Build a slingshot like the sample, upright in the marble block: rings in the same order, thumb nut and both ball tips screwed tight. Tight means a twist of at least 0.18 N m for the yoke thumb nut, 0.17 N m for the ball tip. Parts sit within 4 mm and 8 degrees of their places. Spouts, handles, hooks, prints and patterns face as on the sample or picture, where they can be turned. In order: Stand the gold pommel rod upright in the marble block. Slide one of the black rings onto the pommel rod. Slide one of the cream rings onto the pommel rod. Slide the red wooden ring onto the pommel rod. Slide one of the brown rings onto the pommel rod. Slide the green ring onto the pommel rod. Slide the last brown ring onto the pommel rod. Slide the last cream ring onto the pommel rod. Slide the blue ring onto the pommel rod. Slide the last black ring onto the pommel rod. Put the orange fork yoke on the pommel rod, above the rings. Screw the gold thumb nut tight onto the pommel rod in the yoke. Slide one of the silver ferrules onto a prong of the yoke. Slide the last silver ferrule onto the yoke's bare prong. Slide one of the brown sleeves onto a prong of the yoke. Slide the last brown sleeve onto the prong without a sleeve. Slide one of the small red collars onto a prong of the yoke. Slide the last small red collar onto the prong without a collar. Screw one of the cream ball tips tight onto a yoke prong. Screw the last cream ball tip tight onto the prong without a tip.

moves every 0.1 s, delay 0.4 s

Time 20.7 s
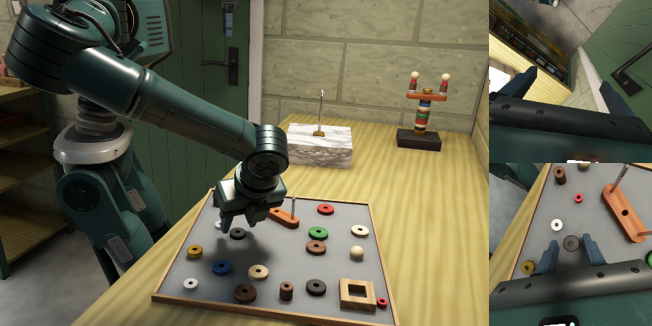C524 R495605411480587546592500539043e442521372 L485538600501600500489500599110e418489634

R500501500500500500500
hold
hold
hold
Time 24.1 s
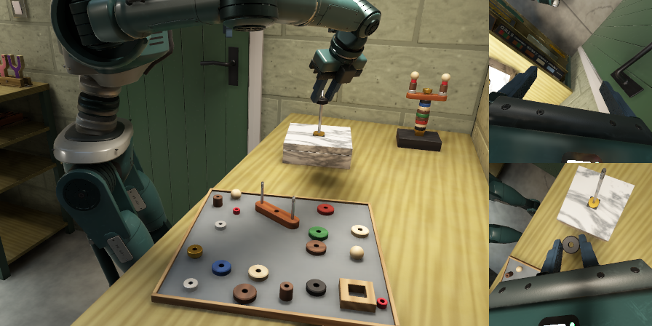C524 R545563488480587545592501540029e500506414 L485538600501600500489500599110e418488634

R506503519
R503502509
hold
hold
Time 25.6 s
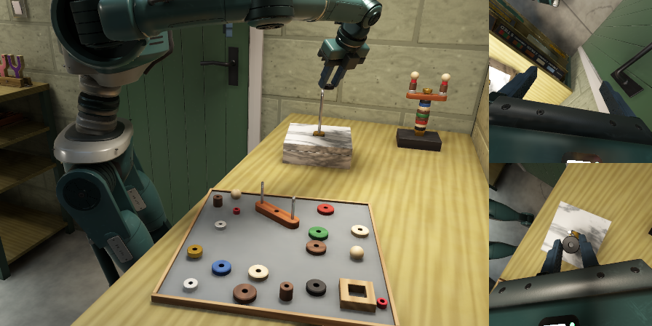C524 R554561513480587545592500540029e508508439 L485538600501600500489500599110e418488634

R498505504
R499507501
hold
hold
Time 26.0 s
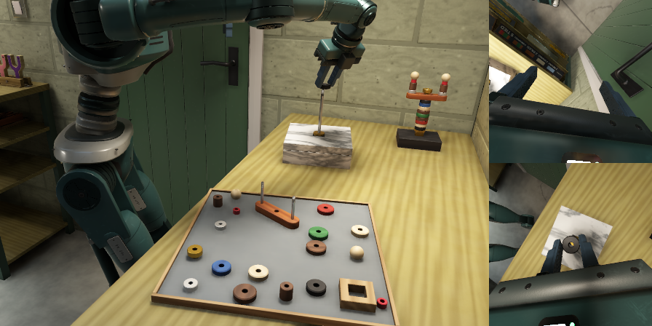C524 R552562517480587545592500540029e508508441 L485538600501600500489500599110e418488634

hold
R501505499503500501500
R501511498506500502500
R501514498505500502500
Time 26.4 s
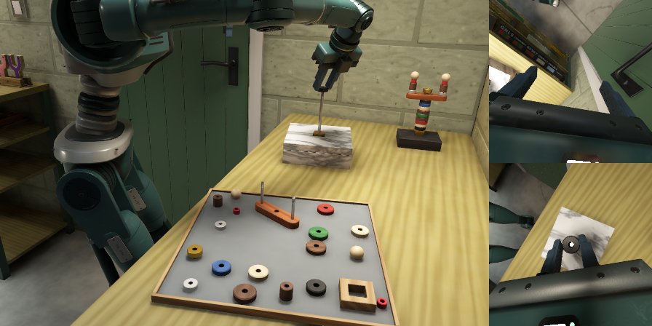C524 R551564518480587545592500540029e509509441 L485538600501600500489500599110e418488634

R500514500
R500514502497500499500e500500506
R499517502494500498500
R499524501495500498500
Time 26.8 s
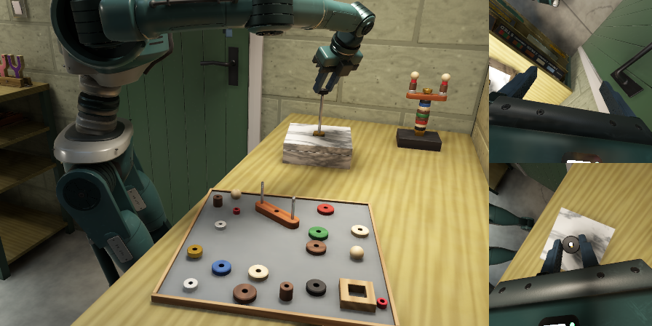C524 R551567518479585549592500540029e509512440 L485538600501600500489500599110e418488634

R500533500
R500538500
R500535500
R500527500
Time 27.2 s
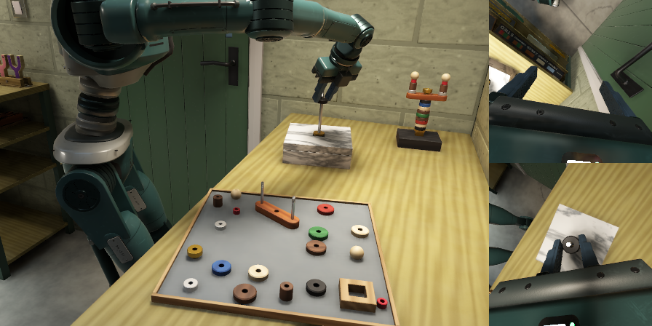C524 R551573518479586547592500540029e509514442 L485538600501600500489500599110e418489634

R500519499
R500511499
R500507500
hold
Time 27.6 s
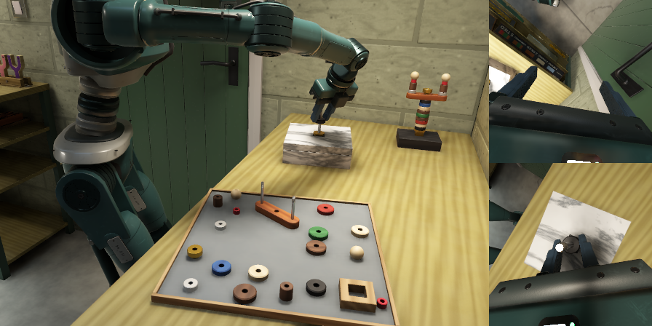C524 R551588518480587545592501540029e509521444 L486538600501600500489500599110e418489634

hold
hold
R500501500500500500511
hold
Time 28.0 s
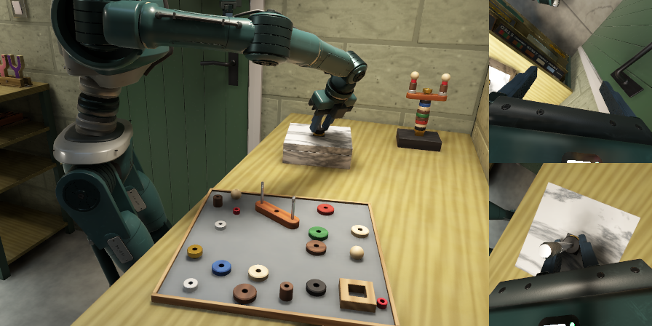C524 R551594518480587545592500540029e509525445 L485538600501600500489500599110e418489634

R500501500
hold
hold
hold
hold
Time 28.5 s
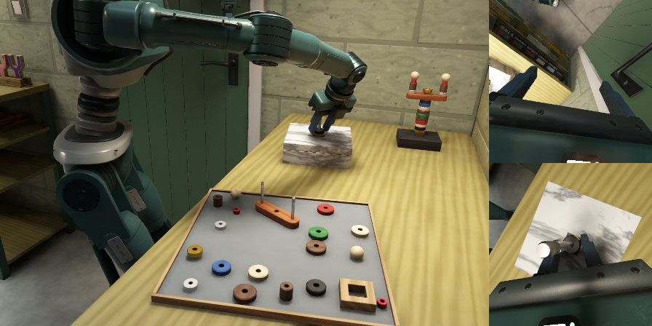C524 R551594518480587545592500540040e509525445 L485538600501600500489500599110e418489634

R505494490
R508488478
R501485464
R490486456
R478487453e489481446
R469491456500500500505
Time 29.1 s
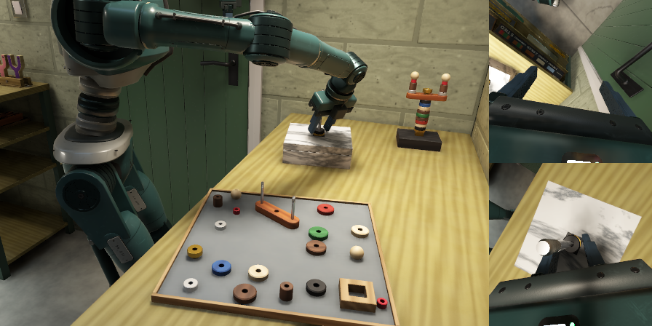C524 R552593517480587545592500540040e509525444 L485538600501600500489500599110e418489634

R464493456
R463496456
R464497456
R466498455
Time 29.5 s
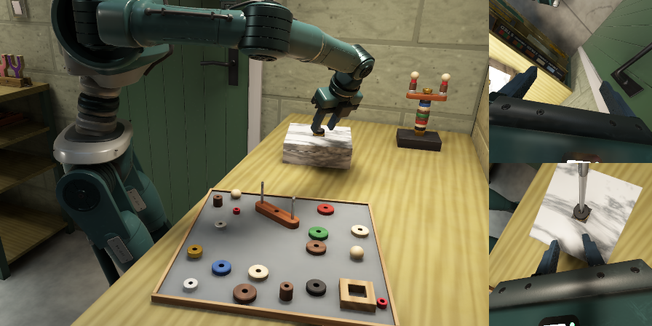C524 R548587499480587545592500540040e506519426 L486538600501600500489500599110e418488634

R469499453
R471500452
R472502450e462500467
R474503450
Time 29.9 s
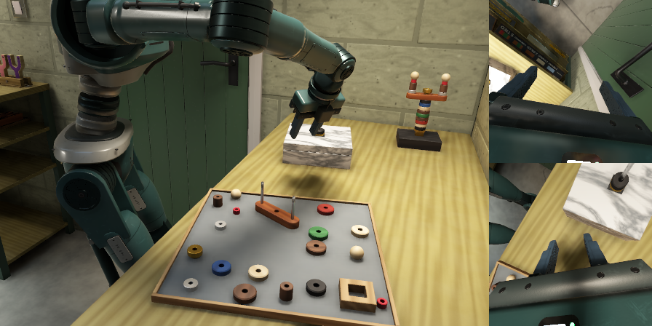C524 R532585481481587546592499539045e495514403 L485538600501600500489500599110e418488634

R478504449
R480506448
R483506447
R485507446
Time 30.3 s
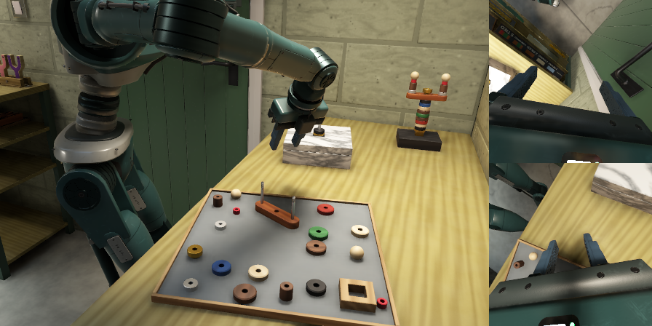C524 R519585460481587546592499539045e478514386 L486538600501600500489500599110e418488635

R487509446
R489511446
R492511445
R494512445
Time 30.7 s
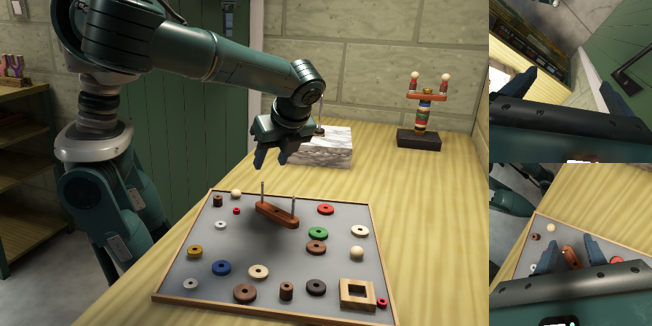C524 R510587438481587546592499540045e460516376 L485538600501600500489500599110e418488635

R496513446
R498515447
R499519450
R499521456
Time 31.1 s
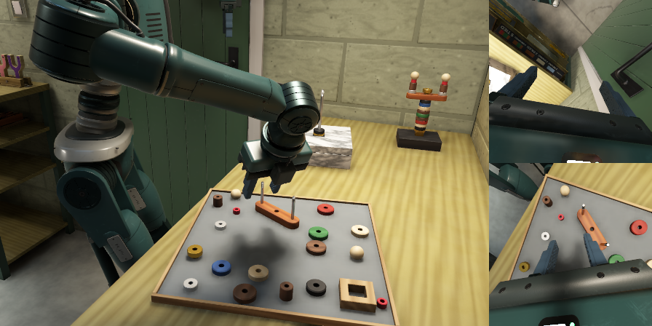C524 R505591415480586546592500540045e447518373 L485538600501600500489500599110e418488635

R499520470
R499518485
R500511495
R501503499499500500500
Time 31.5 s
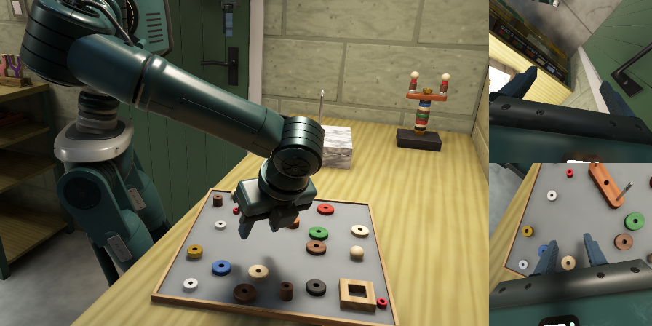C524 R503598392480586547592500539045e447519373 L485538600501600500489500599110e418488635

R500500500
hold
hold
hold
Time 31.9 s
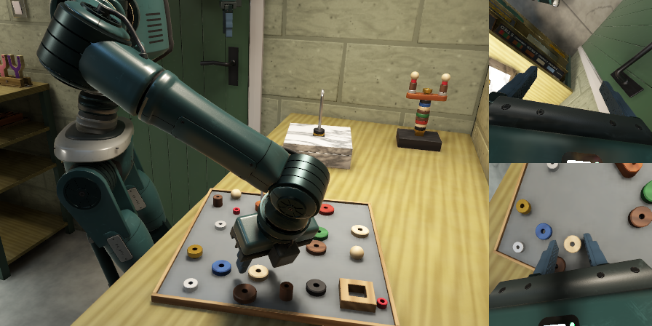C524 R503605383480586546592500540045e451520374 L486538600501600500489500599110e418488635

hold
R500500501
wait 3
R500505500
R501509500
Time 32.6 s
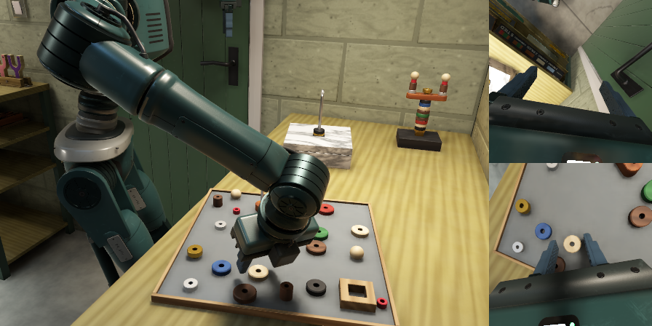C524 R503605383480587546592500540045e451520373 L485538600501600500489500599110e418488635

R501508500
R500506499
hold
R500501500
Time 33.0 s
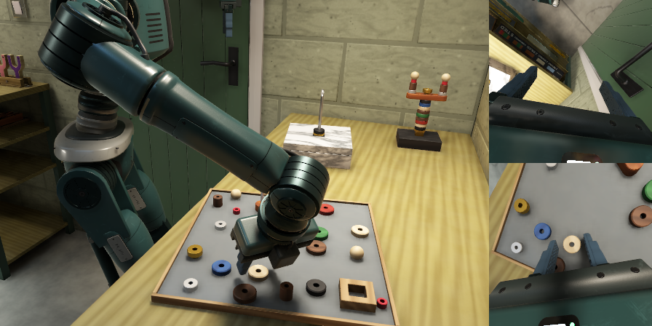C524 R503606383480587546592500540045e451520374 L485538600501600500489500599110e418488635

hold
hold
R500500500500500500460
R500500500500500500460
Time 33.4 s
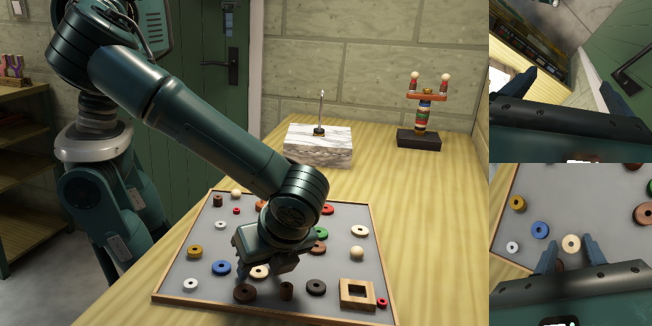C524 R503608383480587546592500540045e453521374 L485538600501600500489500599110e418488635

R500500500500500500460
R500500500500500500464
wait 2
R500498501
R501489504
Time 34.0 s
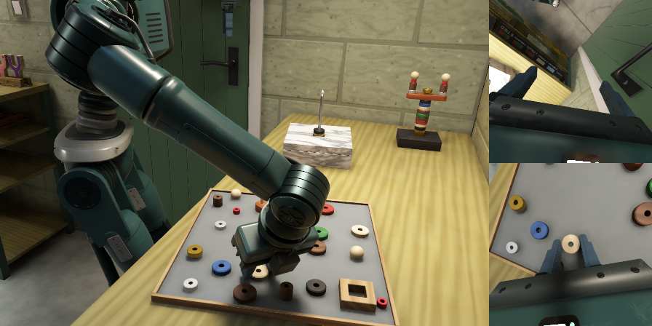C524 R503608383480587546592500540032e453521374 L485538600501600500489500599110e418488635

R504479510
R509472523
R513470534
R515471541
R516473545
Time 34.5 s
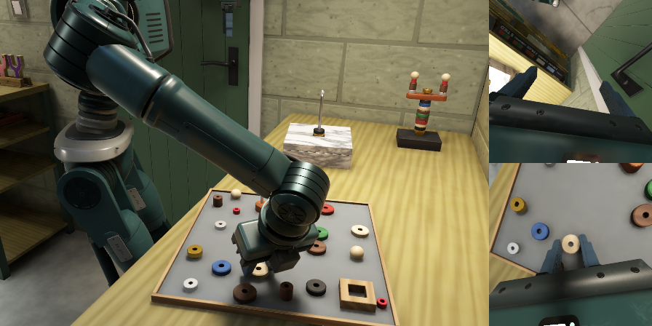C524 R503606384480587546592500540031e452520374 L486538600501600500489500599110e418488635

R517476547
R518477547
R518478548
R518479547
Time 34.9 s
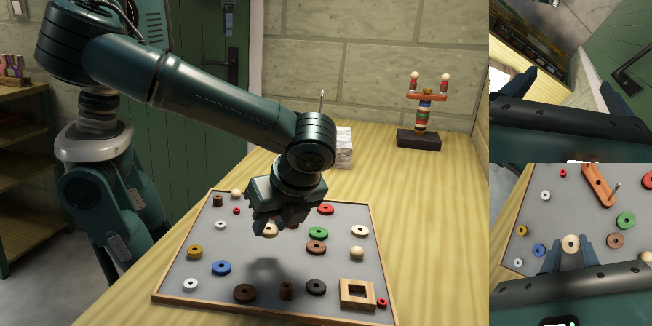C524 R508594397480587545592500540031e450519373 L485538600501600500489500599110e418488635

R518481547e526493511 Le500500500
R518482548
R518482549
R518482548
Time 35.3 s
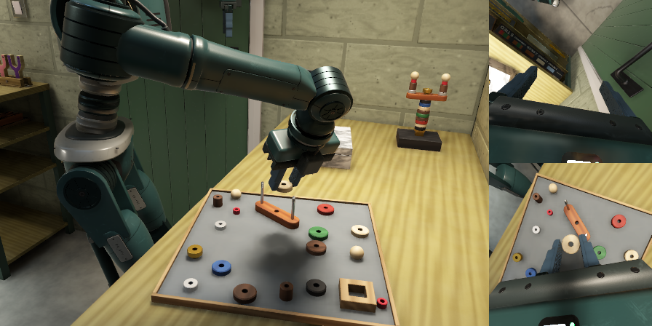C524 R516584417480587545592501540031e457518375 L485538600501600500489500599110e419488635

R519483549
R519485549e532490524
R518486549
R519486550
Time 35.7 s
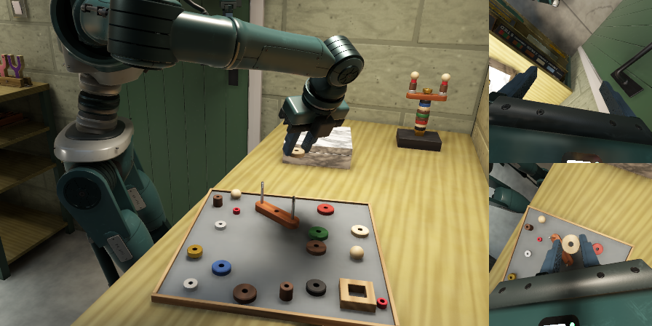C524 R524576438480587545592501540031e469515381 L485538600501600500489500599110e419488635

R519488550
R519489550
R518490550
R519491551
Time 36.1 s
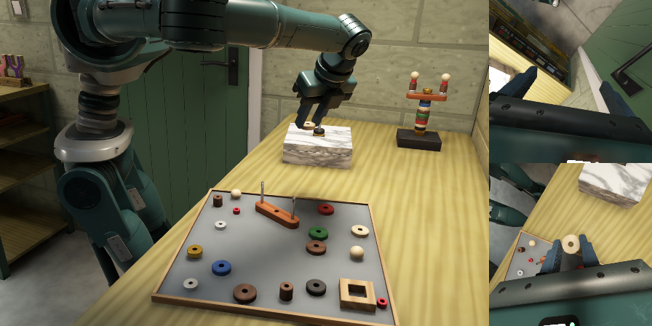C524 R532569459480587545592500540031e483511391 L485538600501600500489500599110e419488635

R519492551e523494545
R519493550
R518494548
R516497544
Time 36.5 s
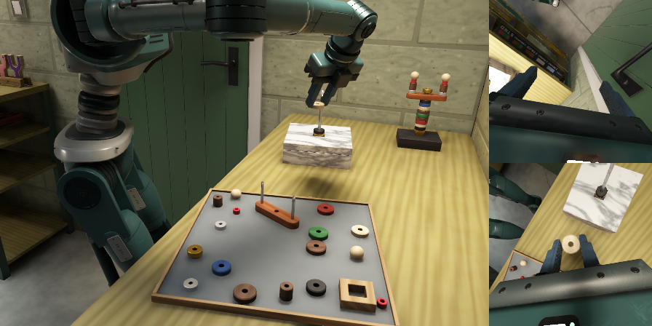C524 R541564480480587545592501540031e497510406 L485538600501600500489500599110e419488635

R513501533
R509503521
R504502509
R501501502
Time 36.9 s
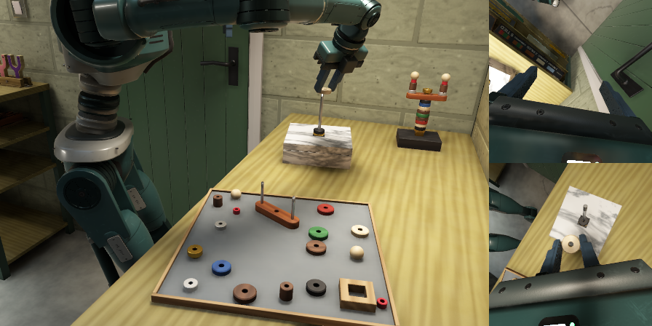C524 R550561502480587545592501540031e506508427 L485538600501600500489500599110e418488635

hold
hold
hold
hold
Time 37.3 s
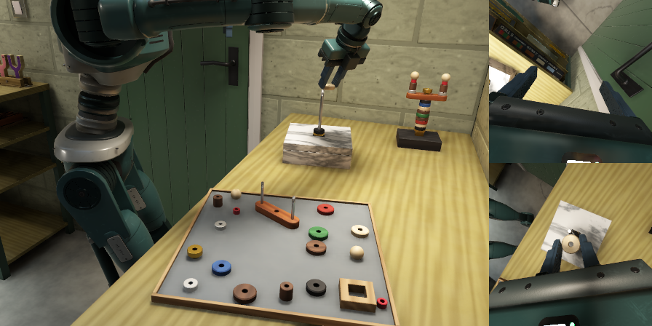C524 R554561512480587545592500540031e508510438 L486538600501600500489500599110e418488635

R500500499
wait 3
R497500507
R494501514
R493502515
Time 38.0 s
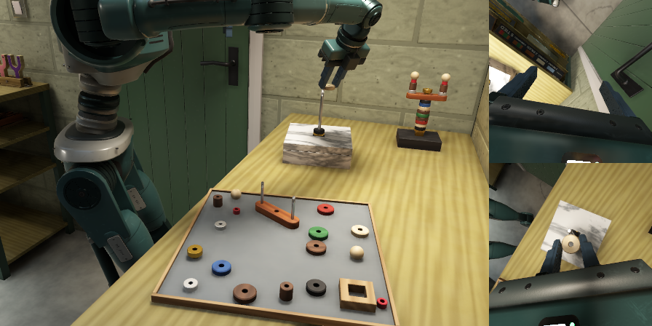C524 R554562512480587545592500540031e508510438 L485538600501600500489500599110e418488635

R495503510
R498505505
R500507501
R500505500
hold
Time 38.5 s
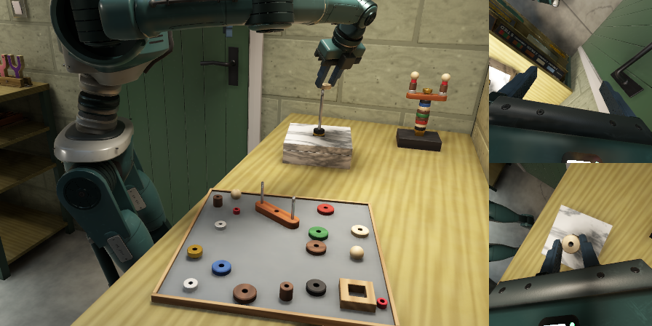C524 R552562516480587545592500540031e509510440 L485538600501600500489500599110e418488635

hold
hold
R501505499504500501500
R501511498506500503500
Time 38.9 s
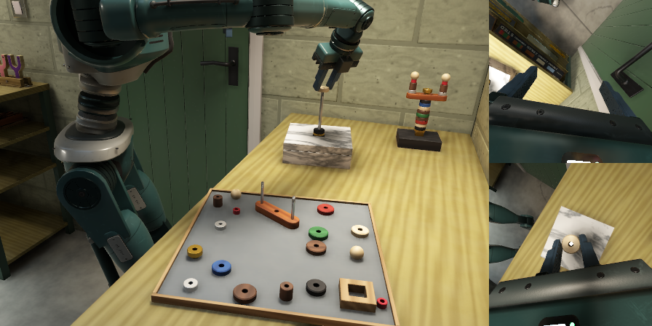C524 R551564518480587545592500540031e509511441 L486538600501600500489500599110e418488635

R501514498504500502500
R500513500
R499514501498500499500
R500515501495500498500
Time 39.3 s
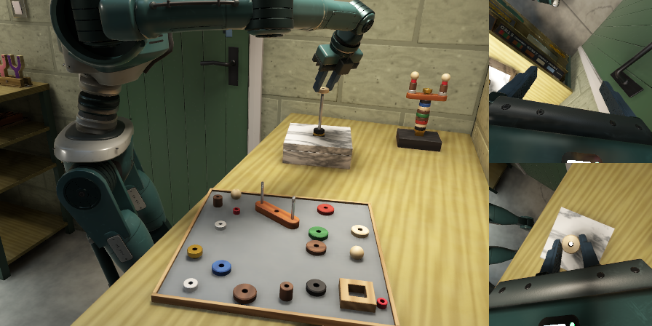C524 R551566517479585548592500540031e509512440 L485538600501600500489500599110e418488635

R500522501496500498500
R500530501497500499500
R500534500
R500531500
